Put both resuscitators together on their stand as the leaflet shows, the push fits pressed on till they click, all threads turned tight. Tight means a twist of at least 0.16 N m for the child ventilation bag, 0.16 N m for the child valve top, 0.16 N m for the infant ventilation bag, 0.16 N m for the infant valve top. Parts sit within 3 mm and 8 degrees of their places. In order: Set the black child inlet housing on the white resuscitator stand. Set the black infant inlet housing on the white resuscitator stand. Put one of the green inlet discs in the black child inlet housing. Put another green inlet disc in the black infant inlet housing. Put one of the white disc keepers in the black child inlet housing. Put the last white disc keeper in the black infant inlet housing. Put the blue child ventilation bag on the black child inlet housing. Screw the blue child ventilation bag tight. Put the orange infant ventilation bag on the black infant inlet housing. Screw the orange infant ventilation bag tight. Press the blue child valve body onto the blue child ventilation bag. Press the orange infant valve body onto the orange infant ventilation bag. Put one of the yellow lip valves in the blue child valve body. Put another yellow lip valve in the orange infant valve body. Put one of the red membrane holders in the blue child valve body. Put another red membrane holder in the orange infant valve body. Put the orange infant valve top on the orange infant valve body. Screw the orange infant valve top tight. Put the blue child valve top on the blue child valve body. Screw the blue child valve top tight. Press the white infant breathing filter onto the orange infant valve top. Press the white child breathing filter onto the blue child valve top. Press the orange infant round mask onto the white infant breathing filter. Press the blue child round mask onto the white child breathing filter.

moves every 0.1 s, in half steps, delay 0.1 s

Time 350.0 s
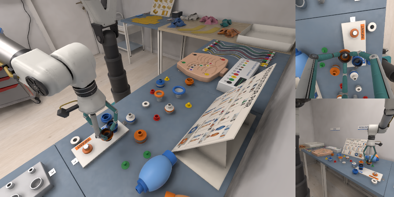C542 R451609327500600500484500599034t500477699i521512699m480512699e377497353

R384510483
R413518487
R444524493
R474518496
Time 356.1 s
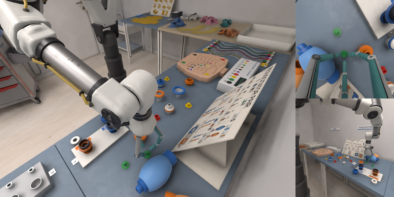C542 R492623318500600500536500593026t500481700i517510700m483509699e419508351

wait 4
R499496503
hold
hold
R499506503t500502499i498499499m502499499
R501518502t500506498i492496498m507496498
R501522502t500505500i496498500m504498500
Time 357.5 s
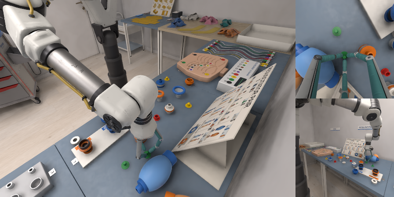C542 R492627317500600500536500593014t500486699i511507699m488507699e421511352

Rt500505500i496497500m504498500
Rt500501499i498499499m502499499
Rt500505498i493496497m506496497
Rt500509496i488493494m511493495
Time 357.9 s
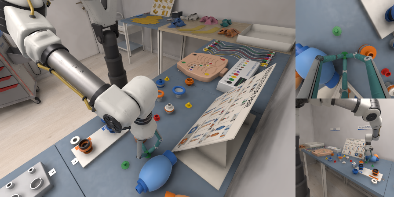C542 R492627317500600500536500593009t500489700i509505700m490506700e421511352

R499492503t500511496i487492494m513492495
R498472505
R494448507
R483426516t500509497
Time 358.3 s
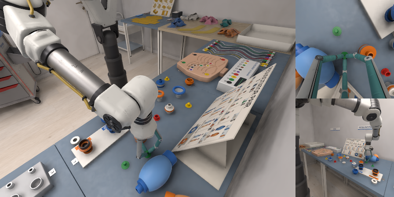C542 R492626317500600500536500593007t500490699i508505699m491506699e421510352

R465414529
R442418546e417440487
R421432563e402444492
R405452577
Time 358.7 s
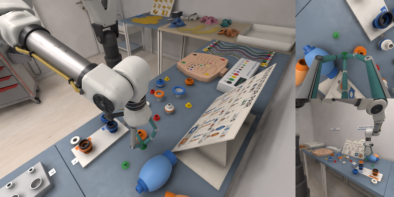C542 R487613321501600500536500593007t500490699i508505699m491506699e411501350

R397466583
R394478586
R396486585
R404496579
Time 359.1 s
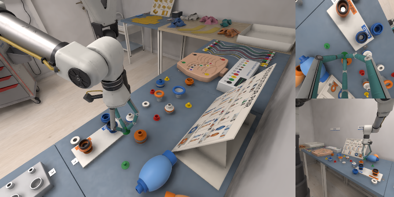C542 R470607333501600499536500593007t500490699i508505699m491506699e391495350

R417504569
R439518550
R462526533
R482522517
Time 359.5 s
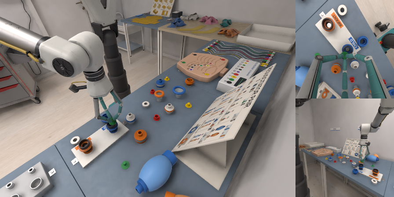C542 R455607345501600500536500593007t500490699i508505699m491506699e376495353

hold
hold
hold
hold
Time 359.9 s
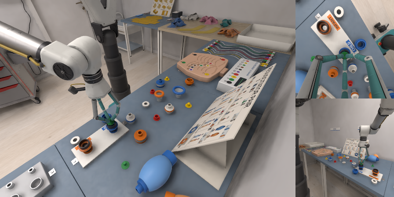C542 R453611347500600500536500593007t500490699i508505699m491506699e375496354

hold
R502500504i487493495m512491495
R502504504
R502508504
R500510504
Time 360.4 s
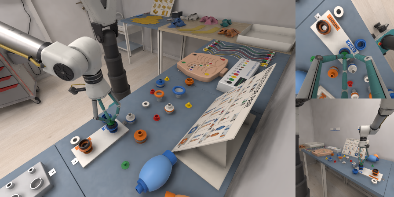C542 R453611347500600500536500593007t500490699i507505699m491505699e375496353

R500512504
R500512504
R501512502
R501512502
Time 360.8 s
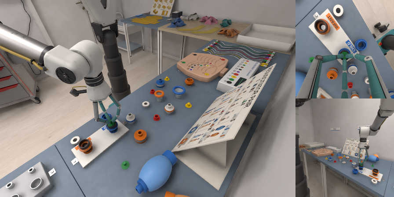C542 R453614347500600500536500593007t500490699i507505699m491505699e376497353

R499512503
R500512504
R500512504
R499498503
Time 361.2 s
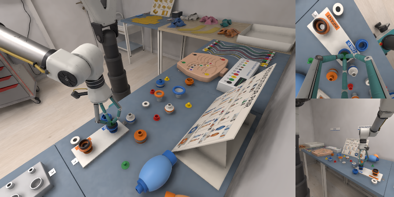C542 R453616347500600500536500593007t500490699i507505699m491505699e377497353

R499496503
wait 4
Rt500509497i490494496m512493495
Rt500504499i495497498m505497498
Rt500499500i501500500m499500500
Rm499500500
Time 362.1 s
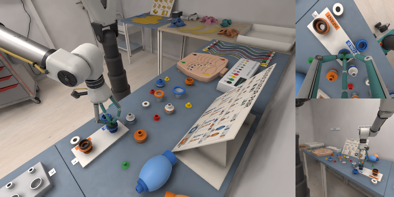C542 R453616347500600500536500593009t500489699i508505699m489506699e377497353

Rt500498500i501501500m499501500
R501496502t500500499i499500500m501500500
R502480504t500498500i501501500m499501500
R503462501t500493500i508504500m494504500
R509456485t500492501m493504500
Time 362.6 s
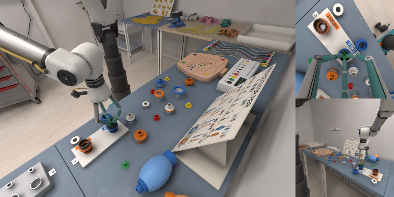C542 R453614347500600500536500593012t500487699i509506699m488506699e376497353

R518464463t500498500i504502500m498501500
R531480433t500499500i502501500m499500500
R541494413
R547506397m499501500
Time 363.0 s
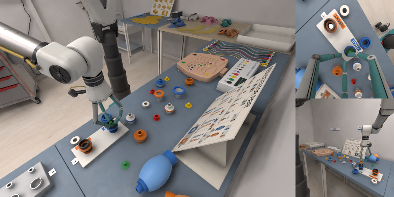C542 R457609339500600500536499593024t500481699i516509699m484509699e377496353

R549514392e578512484
R551520391e582522487
R550526393e590528489
R543538407e582540495
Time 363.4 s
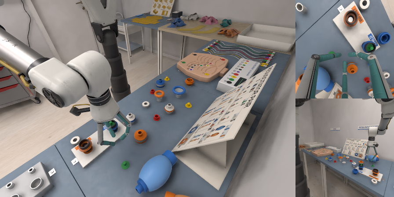C542 R465612321500600501536499593026t500481699i517510699m483510699e390498350

R534546425
R520550453
R511544477
R506528493
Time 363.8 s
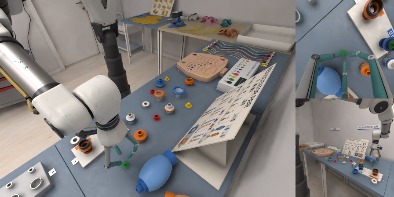C542 R471620308500600501536499593026t500481699i517510699m483510699e403505350

hold
R499502503
R499498503
hold
hold
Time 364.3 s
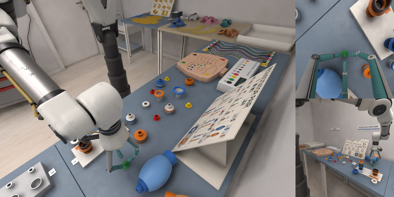C542 R471623307500600500536500593026t500481699i517510699m483510699e405507350

R500508504
R500518504t500504499i495497498m506497498
R500520504t500501500i499499500m501499500
R500516504t500503501i497498501m503498501
Rt500502501m502499501
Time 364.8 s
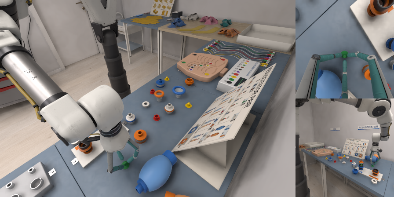C542 R471626307500600500536500593020t500483699i514508698m486508698e406509350

Rt500504500i497498500
Rt500505500i496498500m504498500
Rt500505500i496498500m504498500
Rt500505500i496498500m504498500
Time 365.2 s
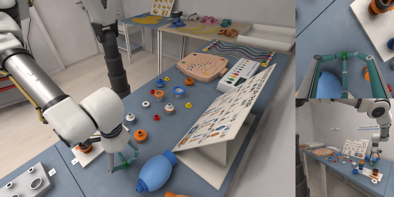C542 R471627308500600500536500593014t500487699i512507699m488507699e406509350

Rt500505500i496497500m504497500
Rt500503499i496498499m504497499
R499494503t500506497i491495496m509494496
R495476504t500510495i486492493m514492493
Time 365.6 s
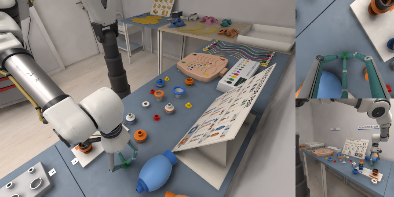C542 R471627308500600500536500593009t500490700i510506700m490506700e406509350

R486454509t500511496
R460436518
R433432531t500510497
R406436539
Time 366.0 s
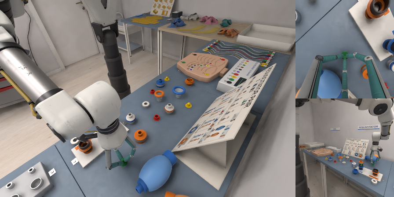C542 R469622308500600500536500593007t500491699i509505699m491505699e401506350

R389444547500500500500
R380452551
R379458553
R385468551
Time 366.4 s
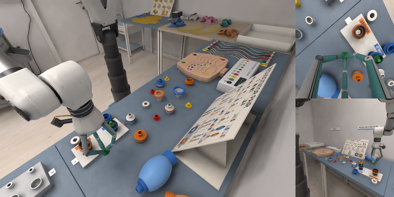C542 R452612315501600499536500593007t500491699i509505699m491505699e380499352

R399478544
R425498534
R453514522
R477516513
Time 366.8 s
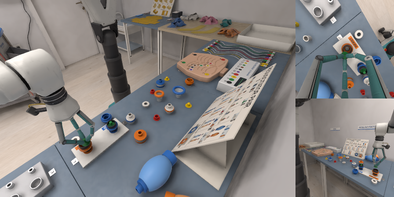C542 R434608322501600499536500593007t500491699i509505699m491505699e362497359

R490510507
hold
hold
hold
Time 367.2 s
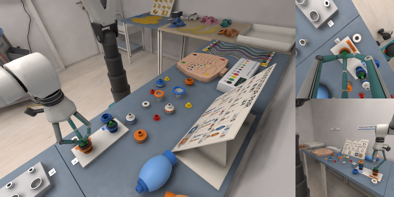C542 R431611323500600500535500593007t500491699i509505699m491505699e360497360

hold
hold
hold
R502498504
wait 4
R502502504
R502506504
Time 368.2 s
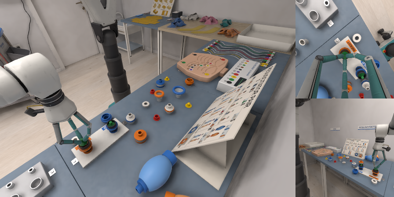C542 R431611323500600500536500593007t500491699i509505699m491505699e360497360

R500510504
R499510503
R499512503
R500512504
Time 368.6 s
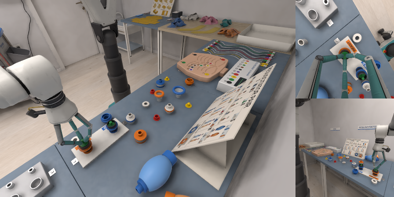C542 R431613323500600500536500593007t500491699i509505699m492505699e361498359

R502514504i485494494
R502512504e509500496
R499510503e509500496
R500510504e507500497
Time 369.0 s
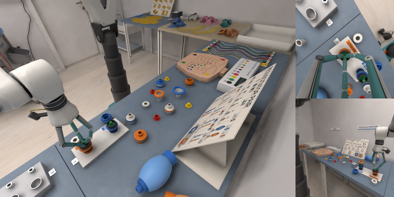C542 R431616323500600500536500593007t500491699i509505699m492505699e362498359

Re504504498
R499496503
hold
hold
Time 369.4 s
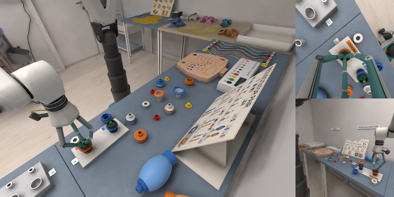C542 R431616323500600500536500593007t500491699i509505699m492505699e362498359

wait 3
Rt500506498i490495497m509494497
Rt500502499i497499499m503498499
R502498504t500499500i501500500m499500500
Rt500499500i501501500m499501500
Rt500498500i501501500m499501500
R500494504t500501500i499500500m500500499
R500476504t500497500i503502500m497502500
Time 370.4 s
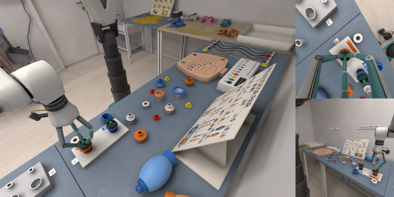C542 R431616323500600500536500593011t500489699i511506699m490506699e362498359

R503456507i502501500
R521450526t500491500i507504500m492504501
R542458549t500487500i511506500m489506500
R567470573500504500500t500483500i515508500m485508500
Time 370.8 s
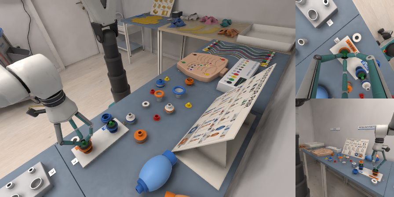C542 R432611324501600500536500593019t500484699i514508699m486508699e360497359

R586482590500510500500
R593490602500516500500
R598494607500520500500e573500471
R599496606500522500500
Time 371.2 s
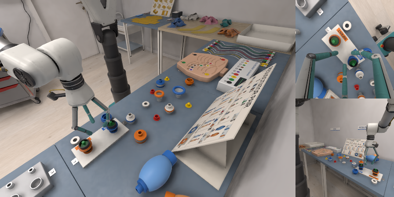C542 R445608338500600500540500592052t500468699i528516699m472516699e366497357

R599496606500526500500
R598502607500526500500
R596504608500526500500e602508477
R598508607500524500500
